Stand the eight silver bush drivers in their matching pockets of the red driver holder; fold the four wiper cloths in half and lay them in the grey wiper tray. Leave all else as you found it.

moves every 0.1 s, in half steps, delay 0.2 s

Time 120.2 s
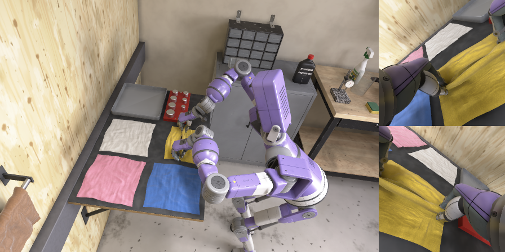C543 R519765522500600500401500512001t515536626i522551626m504552627r487547621e592690571 L514765475500600500599500488002t515465626i522449626m504448626r488453622e548719396

Ri499489496
hold
hold
Lt502479493m501507497
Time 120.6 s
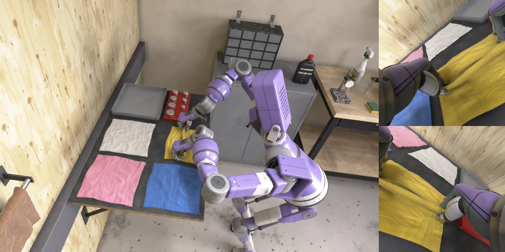C543 R519765522500600500401500512000t515537626i522551626m504553626r487547621e592690571 L514765475500600500599500488001t515465626i520450625m503449626r488453622e548719396

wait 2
R500498500 L500500498
R500494500 L500496498
R500488500 L500490500
R500484500 L498486500i500511496
R500480500 L500482500
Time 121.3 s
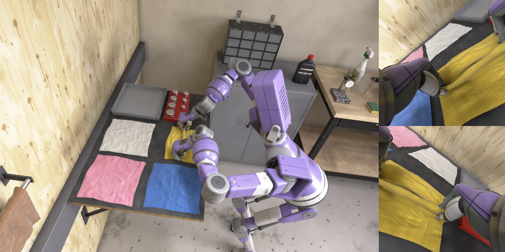C543 R519764522500600500401500512000t515537626i522551626m504553626r487547621e592690571 L514764474500600500599500488001t515465626i520450625m503449626r488453622e548718396

R500478500 L500478500
R500476500 L500476500t502478493
R500476500 L500476500
R500476500 L500476500
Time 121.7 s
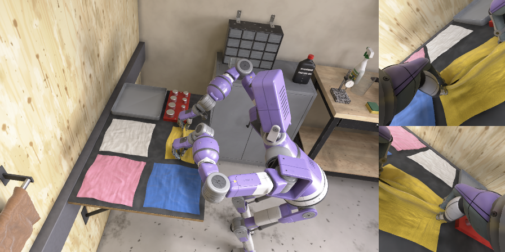C543 R519760522500600500401500512000t515537626i523551626m504553626r487547621e594688571 L514760475500600500599500488001t515465626i522450625m503449627r488453622e548716396

R500478500 L500478500
R500480500 L500480500e502482500
R498482500 L500482500
R500486500 L500486500m501508496
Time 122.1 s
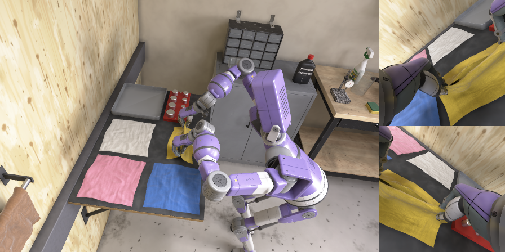C543 R519756522500600500401500512000t515537626i523551626m504553626r487547621e595686571 L514756474500600500599500488001t515465626i522450625m503449627r488453622e548714396

R500492500 L500492500
hold
hold
hold
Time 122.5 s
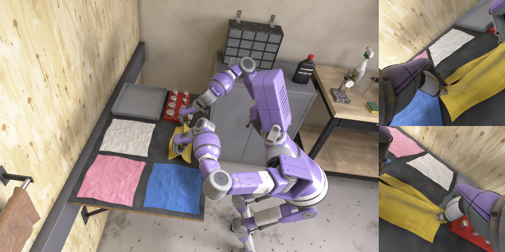C543 R519753522500600500401500512000t515537626i523551626m504553626r487547621e596685571 L514753474500600500599500488000t515465626i522450625m503449627r488453622e549712396

R500494500 L500494500
R500486500500498500500 L500486500
R500478500 L500478500500498498500
R500472500 L500472500
R498464500500498500500 L500464500500498500500
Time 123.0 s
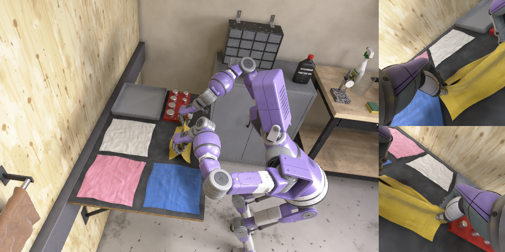C543 R519751522500600500401500511000t515537626i523551626m504553626r487547621e597685571 L514751474500600500599500488000t515465626i522450625m503449627r488453622e549711397

R498460502 L500462500
R500458502500498500500 L500458500500498500500
R500458502 L500456500
R498458500500498500500 L500458500500498500500
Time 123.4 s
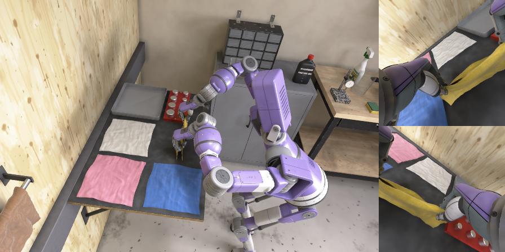C543 R519743522500600500401500510000t515537626i523551626m504553626r487547621e599682570 L514744474500600500599500489000t515465626i522450625m503449627r488453622e549707398

R498458500e506498500 L500460500
R498464500500498500500e506500500 L500464500500498500500e506476504
R500468502 L500468502e506478504
R500476500500498500500 L500474502e504484504
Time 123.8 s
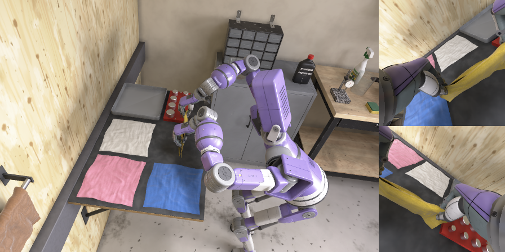C543 R518735522500600500400500509000t515537626i523551626m504553626r487547621e600681570 L514735474500600500600500491000t515465626i522450625m503449627r488453622e550703399

R500484500 L500482500
R498492500 L500490498500498500500
hold
R500500500 L500500500
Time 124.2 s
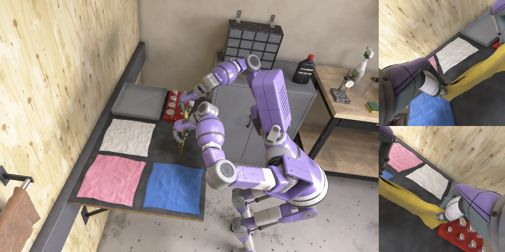C543 R518730522500600500400500508000t515537626i523551626m504553626r487547621e601680570 L514730475500600500600500491000t515465626i522450625m503449627r488453622e551700400

hold
hold
hold
hold
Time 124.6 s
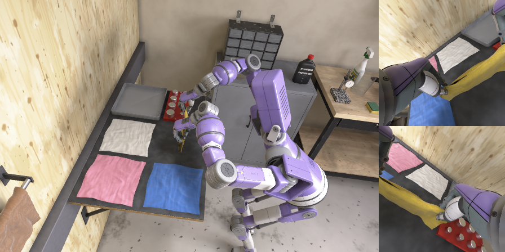C543 R518730522500600500400500508000t515537626i523551626m504553626r487547621e601680570 L514730475500600500600500492000t515465626i522450625m503449627r488453622e551700400

hold
B502497500
B506492500
B510487500
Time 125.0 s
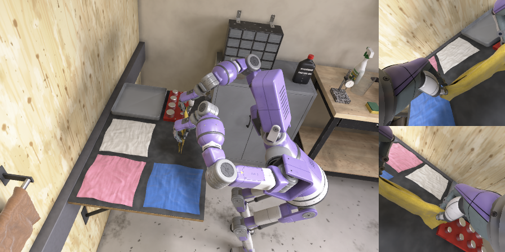C543 R518730522500600500400500508000t515537626i523551626m504553626r487547621e601680570 L514730475500600500600500492000t515465626i522450625m503449627r488453622e550700400

B514483500
B517479500
B519476500
B521472500
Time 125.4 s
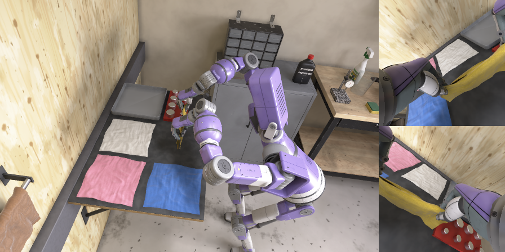C543 R515730527500600500400500508000t515537626i523551626m504553626r487547621e597680575 L511730480500600500600500492000t515465626i522450625m503449627r488453622e547700405

R500500502 B524469500
B527465501
B528464501
B530462500
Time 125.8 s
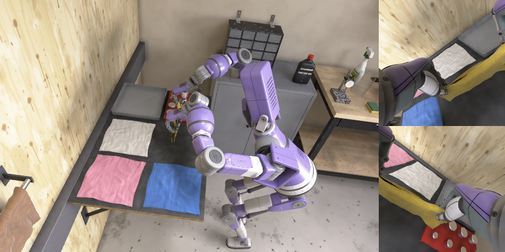C543 R506730541500600500400500508000t515537626i523551626m504553626r487547621e587680591 L502730493500600500600500492000t515465626i522450625m503449627r488453622e537700421

B530462500
B531461500
B530461500
B530461500
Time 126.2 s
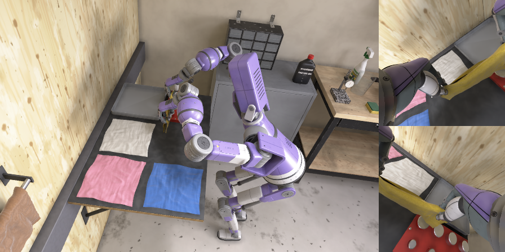C543 R495730558500600500400500508000t515537626i523551626m504553626r487547621e576680608 L490730510500600500600500492000t515465626i522450625m503449627r488453622e526700438

B529462501
B528464501
B526467500
B524470500
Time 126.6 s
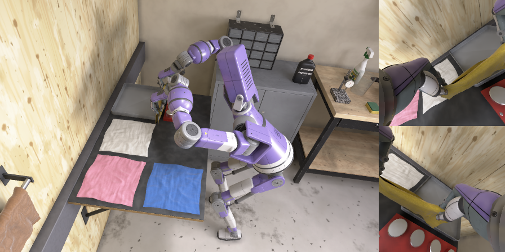C543 R484730575500600500400500508000t515537626i523551626m504553626r487547621e565680625 L479730527500600500600500492000t515465626i522450625m503449627r488453622e515700455

B521473500
B519476500
B516480500
B513484500
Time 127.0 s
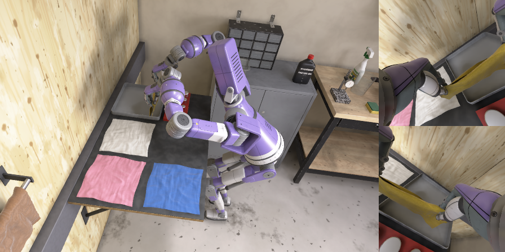C543 R475730588500600500400500508000t515537626i523551626m504553626r487547621e557680637 L470730540500600500600500492000t515465626i522450625m503449627r488453622e507700467

L500500498 B508489500
B505493500
hold
hold
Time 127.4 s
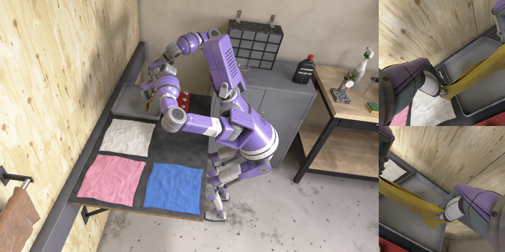C543 R470730595500600500400500508000t515537626i523551626m504553626r487547621e553680642 L466730547500600500600500492000t515465626i522450625m503449627r488453622e503700473

hold
hold
hold
hold
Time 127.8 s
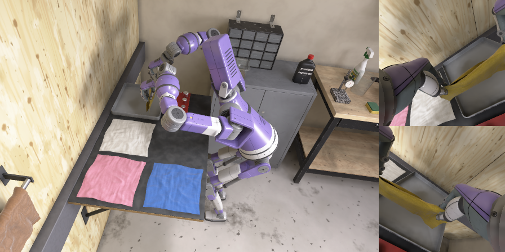C543 R470730595500600500400500508000t515537626i523551626m504553626r487547621e553680643 L466730547500600500600500492000t515465626i522450625m503449627r488453622e503700473

hold
hold
hold
hold
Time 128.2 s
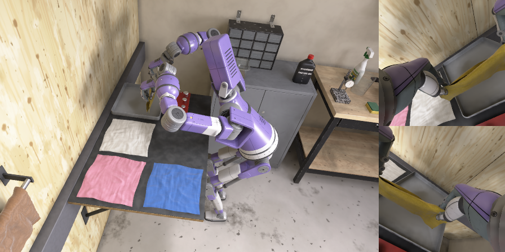C543 R470730595500600500400500508000t515537626i523551626m504553626r487547621e553680643 L466730547500600500600500492000t515465626i522450625m503449627r488453622e503700473

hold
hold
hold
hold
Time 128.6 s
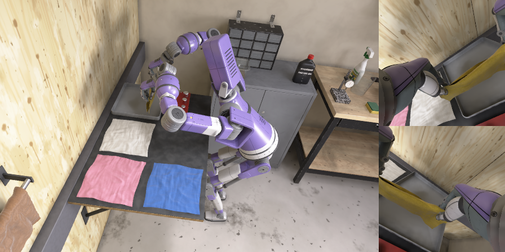C543 R470730595500600500400500508000t515537626i523551626m504553626r487547621e553680643 L466730547500600500600500492000t515465626i522450625m503449627r488453622e503700473

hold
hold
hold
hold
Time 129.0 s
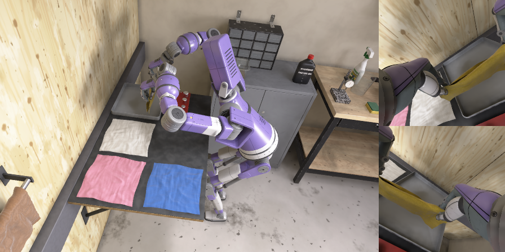C543 R470730595500600500400500508000t515537626i523551626m504553626r487547621e553680643 L466730547500600500600500492000t515465626i522450625m503449627r488453622e503700473

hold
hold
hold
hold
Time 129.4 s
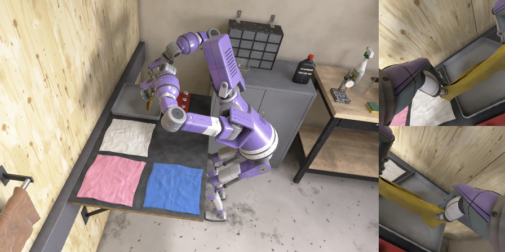C543 R470730595500600500400500508000t515537626i523551626m504553626r487547621e553680643 L466730547500600500600500492000t515465626i522450625m503449627r488453622e503700473

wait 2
R490500503 L490500503
R477500509500500502500 L477500509500500502500
R463502514500500504500 L463502514500500504500
R453502519502500506500 L453502519500500506500
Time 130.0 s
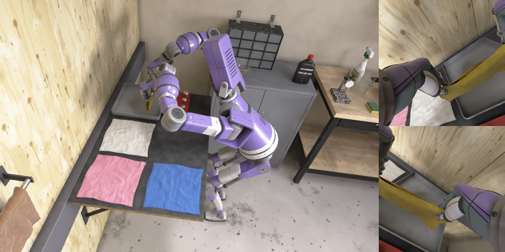C543 R468730596500600500400500508000t515537626i523551626m504553626r487547621e552680642 L464730548500600500600500492000t515465626i522450625m503449627r488453622e503701474

R443502523502502506500 L443502521502500508500
R437502522500502508500 L437502522502502508500
R432504524499500510500 L432506524502502508500
R430506524501500510500 L430508526501502510500e494506538
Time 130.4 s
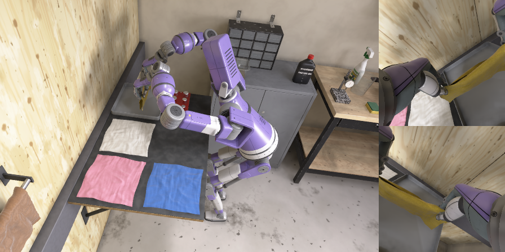C543 R457730600495600500400495509000t515537626i523551626m504553626r487547621e547682640 L452730552495600500600505492000t515465626i522450625m503449627r488453622e501702480

R430508524501500510500 L430508524501500510500e496504538
R435510522501502510500 L433508520501500512500
R437512520501502510500 L437512520501500512500
R441514519501502510500e467528490 L441514519501502512500
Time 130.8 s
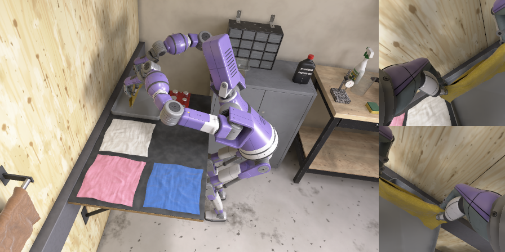C543 R442732605489599501401489509000t515537626i523551626m504553626r488547621e539684637 L438732557489599501599511491000t515465626i522450625m503449627r488453622e500704488

R445514515501500510500e468536496 L445514515501502510500
R451516513501500510500e472532494 L449516513501500510500
R457518510501500510500 L455518509501500510500
R464522506499502510500 L463522508501500510500
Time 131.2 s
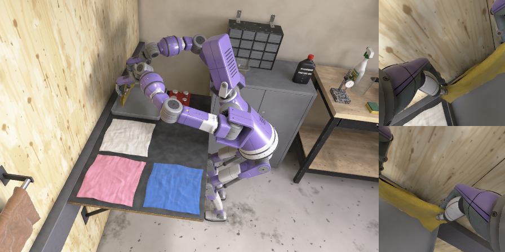C543 R430735608482598502402482509000t515537626i523551626m504553626r488547621e532690634 L425735560482598501598518491000t515465626i522450625m503449627r488453622e499707495

R472526504499502510500e482524499 L472526504501500510500
R478534503502500508500e486532505 L480534503502500508500
R484534503502500506500 L484534503502500506500
R490524501500500504500 L490524501
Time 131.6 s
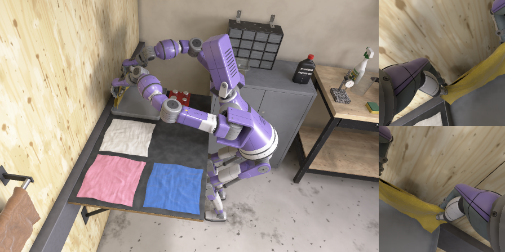C543 R424741609476597502403476510000t515537626i523551626m504553626r488547621e529696634 L419741561476597502597524491000t515465626i522450625m503449627r488453622e499711497

R496512500500500504500 L496512500500500502500
hold
L500500500
hold
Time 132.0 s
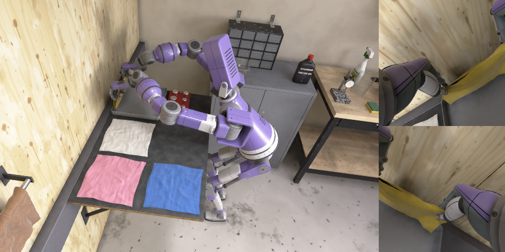C543 R422744609474596503404474509000t515537626i523551626m504553626r488547621e528697634 L417744562474597502596526491000t515465626i522450625m503449627r488453622e498713497

hold
R502504500 L502504500
R504506500 L504506500
R504512500 L504512498
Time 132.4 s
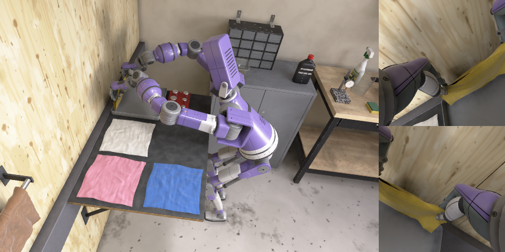C543 R422744609474596503404474509000t515537626i523551626m504553626r488547621e528697634 L417744562474597502596526491000t515465626i522450625m503449627r488453622e498713497

R506514500500500498500 L506514498
R510518499 L508518498
R512518499 L512520499
R516518499 L516520497
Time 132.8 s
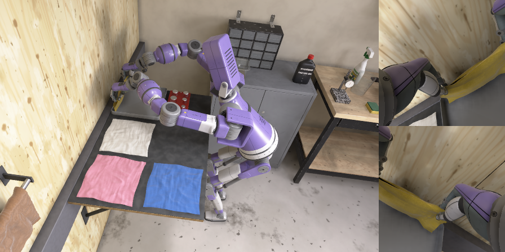C543 R424747609475597503404475509000t515537626i523551626m504553626r488547621e528698635 L419747561474597502596526491000t515465626i522450625m503449627r488453622e498715496

R518518497 L518518497e501500478
R522518497 L522518497
R526520498 L526518500
R528518498 L528518498
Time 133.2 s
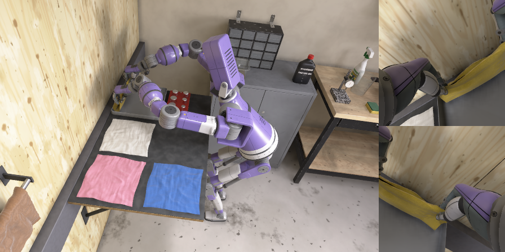C543 R427751609475597503404474509000t515537626i523551626m504553626r488547621e531699638 L423751561474597502596526491000t515465626i522450625m503449627r488453622e498715492

R530520498 L528518498
R528520498 L528520496
R526520498 L528522498
R526520498 L526522498
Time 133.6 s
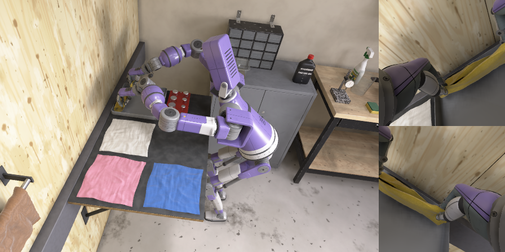C543 R433755609475597503404474509000t515537626i523551626m504553626r488547621e534700641 L428755560474597502596526491000t515465626i522450625m503449627r488453622e497717488

R526520498 L524520497
R524520497 L524518497
R524518497 L524518497
R522516497 L522516497
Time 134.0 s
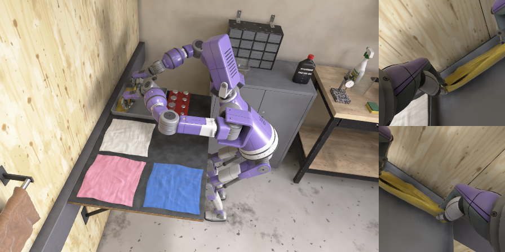C543 R439759608475597503404474509000t515537626i523551626m504553626r488547621e537701644 L434759560474597502596526491000t515465626i522450625m503449627r488453622e497719485

R520512499 L520514499e500502492
R518510499 L518512499e500500494
R514510499 L516508499e500500496
R512508499 L512506499e500500496
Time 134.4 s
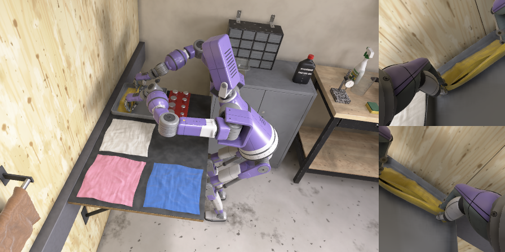C543 R443762608475597503404474509000t515537626i523551626m504553626r488547621e539702646 L438762560474597502596526491000t515465626i522450625m503449627r488453622e497720483

R508506498 L508506498
hold
hold
hold
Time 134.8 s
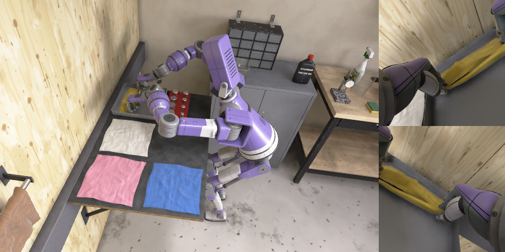C543 R445763607475597503404475509000t515537626i523551626m504553626r488547621e540703647 L440763559474597502596526491000t515465626i522450625m503449627r488453622e498720483

R502498500t501518494i498492497m500495497r500502501 L500498500t501481494i499508497m501505497r500498500
R502496500t500505497i499504500m500505499r499511502 L502496500t501494497i500496500m501494499r500492500
Rt500490498i500516500m500514499r499522501 Lt500508499i500483501m501486500r499476502
Rt500484499i499520501m500519500r499522500 Lt500514499i500479501m501483500r499477500
Rt500482500i499519499m500516500r501516499 Lt500516499i499480499m501487498r500483500
Rt500490500m500508500 Lt500509499i499489498m500490499r501493498
